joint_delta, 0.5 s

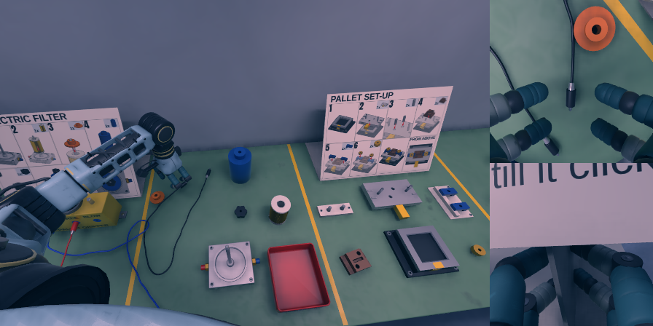R joints -51 11 65 123 150 47 18, 104 -747 309, 7 -100 -2, -85 -5 -52, 0, tips 19 -8 130, 19 4 131, -19 7 131, -19 -5 131. L joints 24 51 -32 93 55 -94 -92, 441 358 62, -8 4 -100, 41 91 0, 36, tips 19 26 110, 19 -26 110, -19 -25 110, -19 26 110. Torso joints 850. Base. Camera 124 20 663, 59 17 -79, 28 -96 0

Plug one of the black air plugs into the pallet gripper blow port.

R503498500500496498504500t500524485i500476485m500467477r500530478 L489469471434471564454492t500496499i500504499m500504499r500496499 B500500500
